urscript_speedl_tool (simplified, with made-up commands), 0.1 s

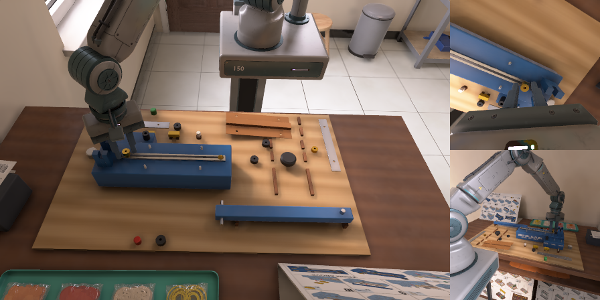R -223 547 441, 0 100 0, -88 0 -48, 26. Base. Camera 646, 2 77 63, 100 -3 0

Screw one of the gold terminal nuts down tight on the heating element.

speedl(in_tool([-0.002, -0.002, 0.004, -0.01, 0.00, -2.09]), a=5)
rq_move(195)
set_base([0.000, 0.000, 0.00])
